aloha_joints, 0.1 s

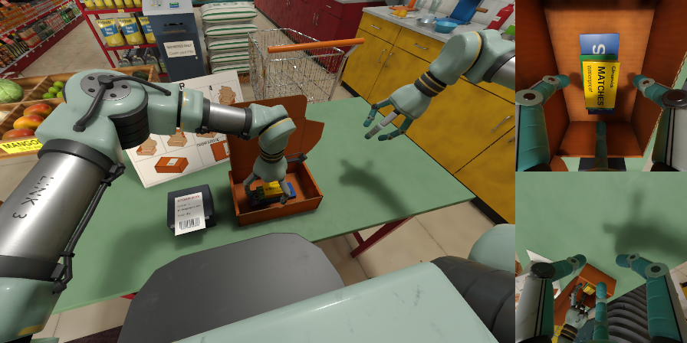R joints 125 77 -123 88 -94 93 -20, 462 -484 175, 17 32 -93, -98 5 -17, 51, tips 0 -34 147, 29 17 147, -29 17 147. L joints 99 -10 -110 86 -103 82 -81, 416 -139 56, 0 0 -100, -87 -49 0, 103, tips 0 59 147, 51 -30 147, -51 -30 146. Torso joints 318. Base. Camera 100 -23 548, 62 -16 -77, -25 -97 0
[1.724, -0.170, -1.918, 1.504, -1.804, 1.435, -1.420, 0.72, 0.000, 0.059, 0.147, 0.051, -0.030, 0.147, -0.051, -0.030, 0.146, 2.177, 1.343, -2.153, 1.527, -1.633, 1.629, -0.344, 0.36, 0.000, -0.034, 0.147, 0.029, 0.017, 0.147, -0.029, 0.017, 0.147, 0.318, 0.000, 0.000, 0.000]

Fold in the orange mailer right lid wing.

[1.772, -0.163, -1.889, 1.519, -1.775, 1.467, -1.434, 0.72, 0.000, 0.059, 0.146, 0.051, -0.030, 0.146, -0.051, -0.030, 0.146, 2.114, 1.320, -2.098, 1.447, -1.436, 1.621, -0.261, 0.36, 0.000, -0.034, 0.147, 0.029, 0.017, 0.147, -0.029, 0.017, 0.147, 0.318, 0.000, 0.000, 0.000]
